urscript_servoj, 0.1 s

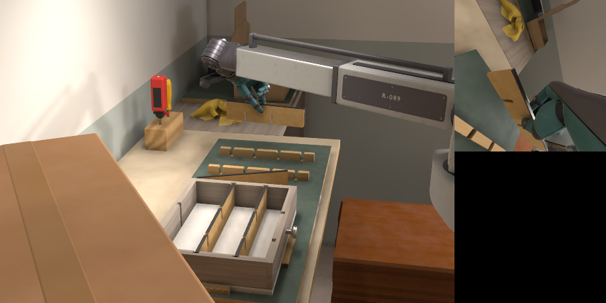R joints 42 91 289 -46 -102 50, 488 -585 157, -51 21 -83, -34 -94 -3, 1, tips 15 38 123, 22 55 121, 5 54 121, -9 31 78, -18 32 71. Torso joints 660. Base. Camera 623 1347 745, -2 -94 -35, -100 2 -1
servoj([0.7401, 1.5912, 0.289, -0.8062, -1.7726, 0.8698])
rq_move(252)
set_thumb([0.015, 0.038, 0.123])
set_index([0.022, 0.055, 0.121])
set_middle([0.005, 0.054, 0.121])
set_ring([-0.009, 0.031, 0.078])
set_little([-0.018, 0.032, 0.071])
set_torso([0.660])
set_base([0.000, 0.000, 0.0000])

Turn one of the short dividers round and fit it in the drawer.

servoj([0.7400, 1.6073, 0.290, -0.8105, -1.7862, 0.8569])
rq_move(254)
set_thumb([0.017, 0.055, 0.116])
set_index([0.021, 0.046, 0.118])
set_middle([0.005, 0.047, 0.117])
set_base([0.000, 0.000, -0.0001])
